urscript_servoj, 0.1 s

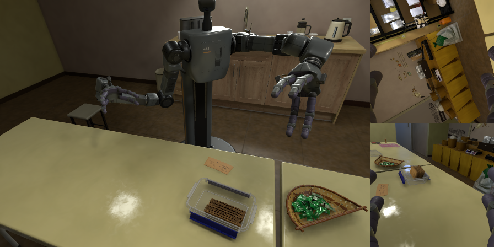R joints -17 4 90 110 -72 98 -164, 260 -597 304, 97 25 -8, 26 -96 11, 151, tips 22 -87 176, 22 87 176, -22 87 176, -22 -87 176. L joints 97 9 -79 54 104 -41 -34, 913 -168 476, 50 -76 -43, 1 50 -87, 151, tips 22 88 176, 22 -88 176, -22 -88 176, -22 88 176. Torso joints 602. Camera 1279 -617 799, -78 28 -55, 37 93 -5
servoj([-0.3003, 0.0634, 1.5751, 1.9206, -1.2653, 1.7184, -2.8620]) # right
rq_move(0) # right
set_thumb([0.022, -0.087, 0.176]) # right
set_index([0.022, 0.087, 0.176]) # right
set_middle([-0.022, 0.087, 0.176]) # right
set_ring([-0.022, -0.087, 0.176]) # right
servoj([1.6860, 0.1610, -1.3738, 0.9424, 1.8167, -0.7084, -0.5911]) # left
rq_move(0) # left
set_thumb([0.022, 0.088, 0.176]) # left
set_index([0.022, -0.088, 0.176]) # left
set_middle([-0.022, -0.088, 0.176]) # left
set_ring([-0.022, 0.088, 0.176]) # left
set_torso([0.602])

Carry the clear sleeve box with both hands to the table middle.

servoj([-0.3002, 0.0627, 1.5742, 1.9186, -1.2663, 1.7186, -2.8644]) # right
servoj([1.6890, 0.1537, -1.3684, 0.9291, 1.8273, -0.7293, -0.5835]) # left
